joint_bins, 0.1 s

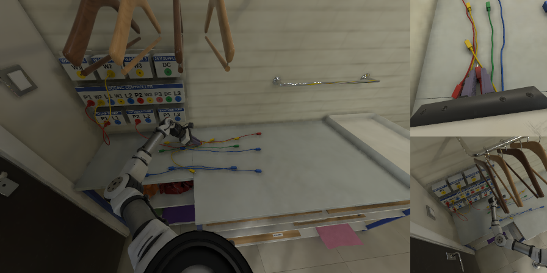R joints -48 71 81 72 -110 -73 68, 857 -31 19, 7 -71 -70, -100 -10 0, 12. Torso joints 568. Base. Camera 253 -9 607, 74 -8 -67, -11 -99 0

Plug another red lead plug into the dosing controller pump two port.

128 128 128 128 128 128 128 17 128 128 128 128
